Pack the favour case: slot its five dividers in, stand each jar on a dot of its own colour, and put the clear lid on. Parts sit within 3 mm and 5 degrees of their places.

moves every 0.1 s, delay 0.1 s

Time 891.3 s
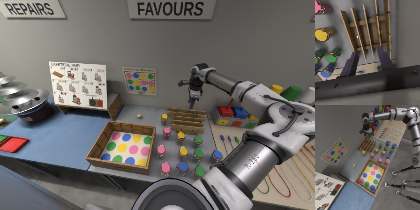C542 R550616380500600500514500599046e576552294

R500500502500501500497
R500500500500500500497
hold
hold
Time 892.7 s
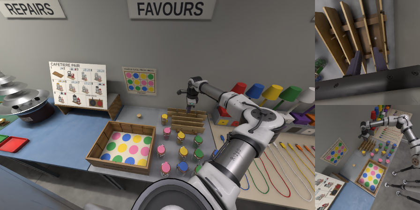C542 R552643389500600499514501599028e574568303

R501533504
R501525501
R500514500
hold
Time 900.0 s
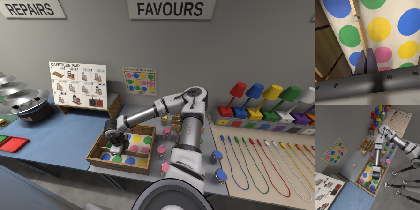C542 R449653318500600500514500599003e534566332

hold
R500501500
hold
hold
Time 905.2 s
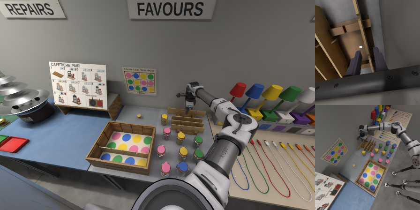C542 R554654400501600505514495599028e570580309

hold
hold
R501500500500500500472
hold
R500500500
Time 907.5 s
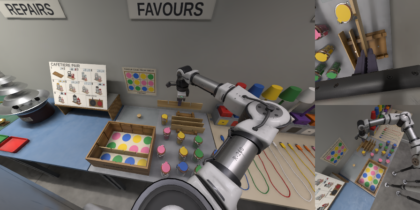C542 R528621383502600503514496599003e572558302

R449500469499500500500
R449500469
R449500470498500500500
R449500470
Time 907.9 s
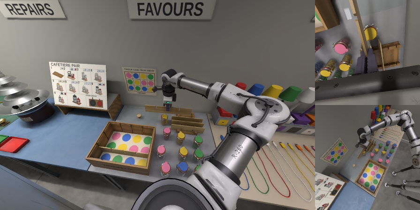C542 R508621371503600502514497599003e569555304

R448500470499500499500
R449500469499500499500
R449500470e480497519
R449500470499500500500
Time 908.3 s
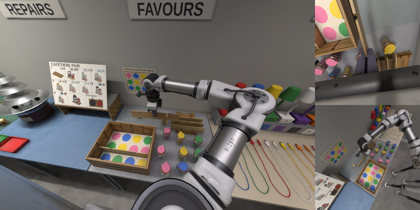C542 R488621358504600501514498599003e562552311

R449500470499500500500
R449499469499500500500
R450500470498500500500
R453503472
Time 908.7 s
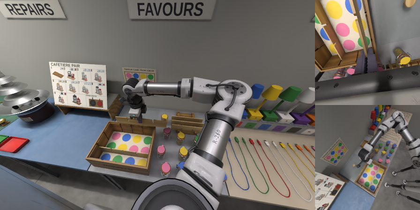C542 R467621346505600499514500599003e550551320

R457505475
R466506479
R476506485
R487504493
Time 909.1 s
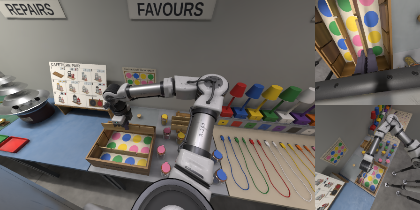C542 R453623337505600499514501599003e539550326

hold
hold
hold
R501506500
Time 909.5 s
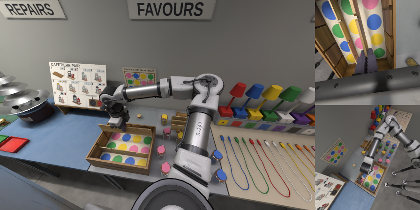C542 R452623337505600498514501599003e538551326

R501512500
R500512500
R499508501
R499505500500500501500
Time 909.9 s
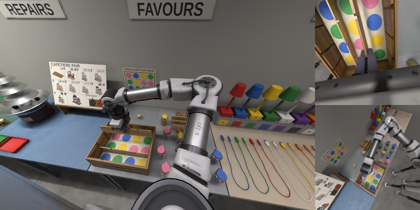C542 R452627337505600498514501599003e538552327

R499505500501500502500
R500505500501500503500
R501506500
R501508500500500502500
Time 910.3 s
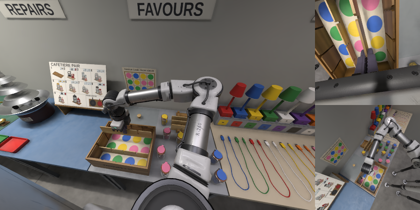C542 R452630337502600499515500599003e539554327

R501511500
R501516500500500501500
R501520500
R500524500
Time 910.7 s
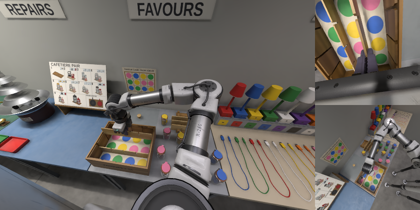C542 R452636337501600499515501599003e540557328

R500526500
R500527500
R500527500
R500524500
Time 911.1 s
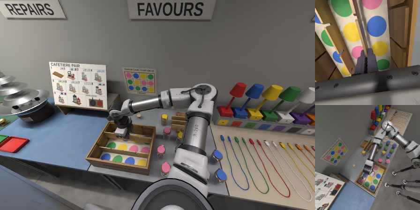C542 R452646337501600499514501599003e539562329

R500521500
R500515500
R500510500
R500505500
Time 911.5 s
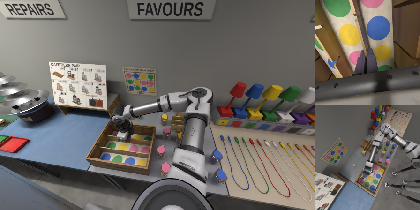C542 R452653337501600499514501599003e538566331

hold
hold
R500501500500500500525
hold
hold
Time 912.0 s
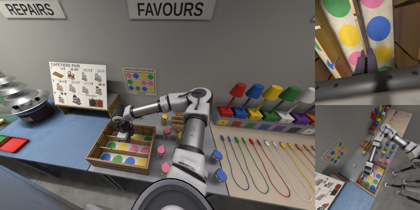C542 R452653337500600499514500599004e538566331

hold
hold
hold
hold
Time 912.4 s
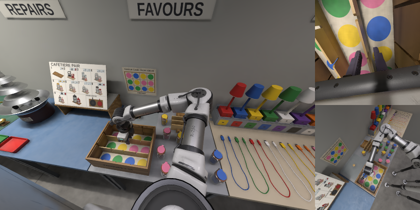C542 R452654337500600499514500599028e538566331

hold
hold
hold
R500489500
R500477500
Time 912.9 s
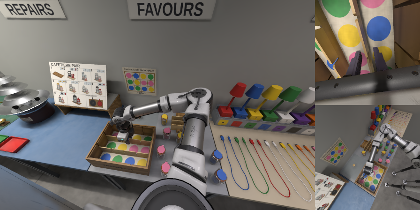C542 R452654337500600499514501599028e538566330

R500464500
R502457500
R512453505
R524457510500500500503
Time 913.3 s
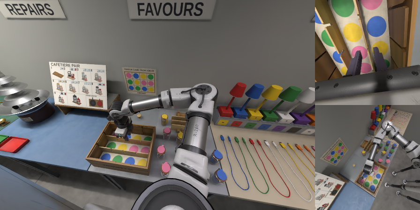C542 R453639337500600500514500599028e542557327

R538473515
R547489519499500500504
R553499522
R554501522
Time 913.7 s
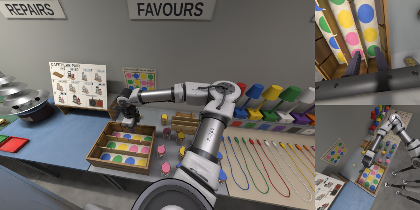C542 R468629344500600499514501599032e556554317

R554502522
R553502522500500500504
R553502522
R553501522
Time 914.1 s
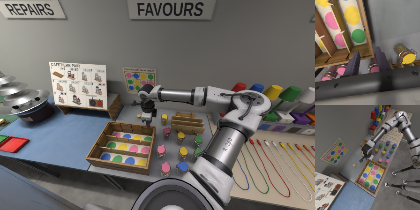C542 R490630352499600499514501599036e568556306

R554501522
R554502522501500499504
R554502522
R553501521
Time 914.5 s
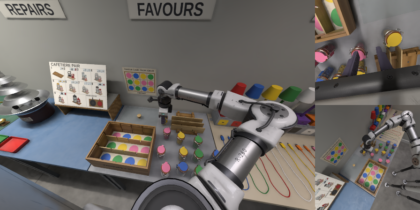C542 R511630361500600500514500599040e576559297

R553501521
R553502522500500500503
R553503522
R552504522
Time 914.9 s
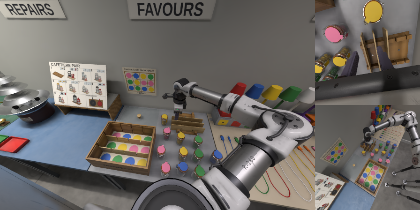C542 R532631370499600500514500599043e579561293

R549507520
R544509518
R534510514
R524508510
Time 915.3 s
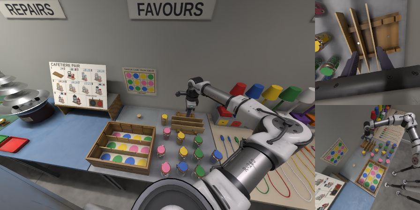C542 R551634378499600499514501599043e580565293

R512505505
hold
hold
R500500500
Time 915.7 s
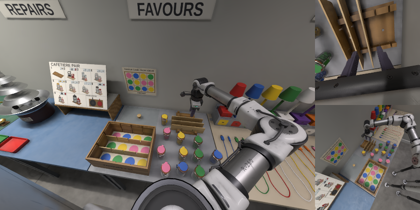C542 R556636380500600500514500599043e580566293

hold
R499504500500500500494
R495511501
R491519501500501500487
R489526502
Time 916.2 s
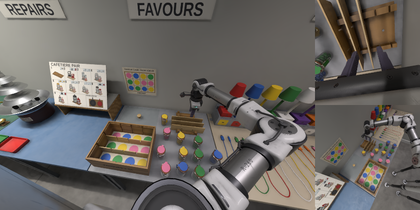C542 R555638380500600500514500599043e580568294

R491529502500500500485
R494529501
R497525500500500500500
R499520500
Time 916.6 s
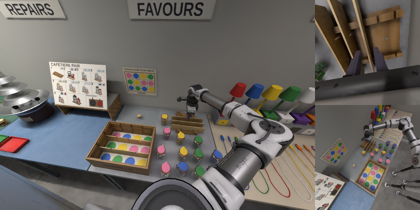C542 R552650381500600500514500599028e579574296

R500514500
hold
hold
hold
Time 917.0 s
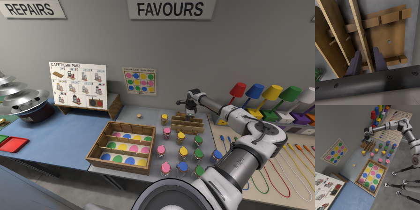C542 R551654380500600500515500599028e579575297

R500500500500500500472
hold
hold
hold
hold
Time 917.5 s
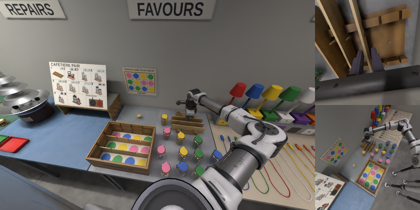C542 R551654380500600500515500599004e579575296

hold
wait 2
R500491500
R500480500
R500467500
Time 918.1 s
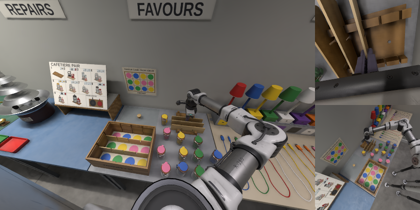C542 R551652380500600500515500599003e579574296

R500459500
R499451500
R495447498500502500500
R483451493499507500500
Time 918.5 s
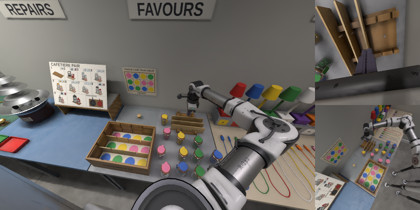C542 R551635381500600500515500599000e579564294

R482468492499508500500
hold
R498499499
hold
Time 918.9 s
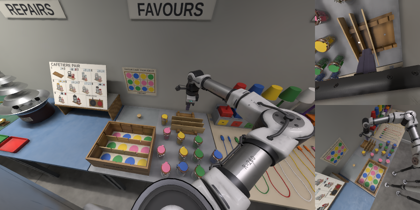C542 R546624378500600499522501597000e578559294

hold
R506506501500499500513
R512514502500497500533
R518521503500496500500
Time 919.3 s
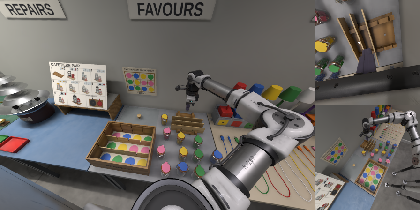C542 R548626378500600499522501598000e579561294

R519523503501495500540
R518521503501496500540
R513516502500497500531
R507509501500498500500
